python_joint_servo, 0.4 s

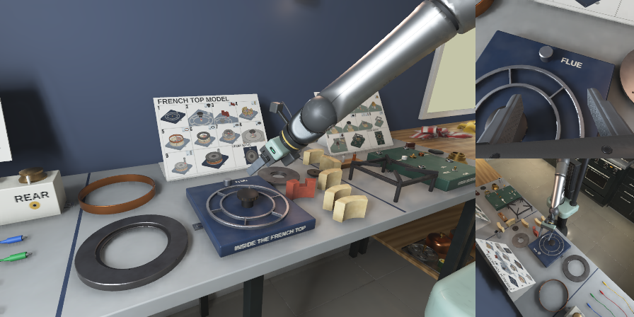R joints -43 19 -4 117 102 -10 89, 518 339 978, 63 27 -72, 41 -91 2, 70. Torso joints 474. Base. Camera -44 668 1236, 85 -39 -34, -42 -91 1
arm.servo_j([-0.753, 0.330, -0.071, 2.039, 1.778, -0.182, 1.551])
arm.gripper.move(0.070)
torso.move(0.474)
base.move(0.000, 0.000, 0.000)

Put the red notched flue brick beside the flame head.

arm.servo_j([-0.453, 0.255, -0.029, 2.147, 1.600, 0.142, 1.366])
